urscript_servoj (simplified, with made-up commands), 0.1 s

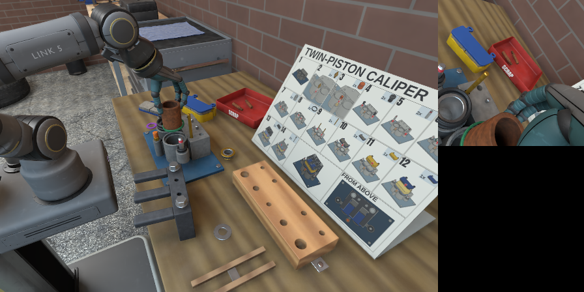R joints -59 -50 -54 118 -34 64 -8, 369 -88 168, -8 -3 -100, 94 33 -9, 40, tips 13 14 105, 21 66 105, 6 66 105. Torso joints 453. Base. Camera 252 -620 457, 33 72 -62, 90 -44 -3
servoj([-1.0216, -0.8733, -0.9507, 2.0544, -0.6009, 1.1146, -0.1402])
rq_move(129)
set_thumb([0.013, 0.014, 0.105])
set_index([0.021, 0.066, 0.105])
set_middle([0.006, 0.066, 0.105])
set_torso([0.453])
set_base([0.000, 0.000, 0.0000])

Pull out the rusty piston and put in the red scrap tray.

servoj([-1.0121, -0.8854, -0.9244, 2.0347, -0.5883, 1.1259, -0.1432])
rq_move(176)
set_thumb([0.019, 0.056, 0.087])
set_index([0.018, 0.040, 0.097])
set_middle([0.005, 0.045, 0.097])
set_base([0.000, 0.000, 0.0002])
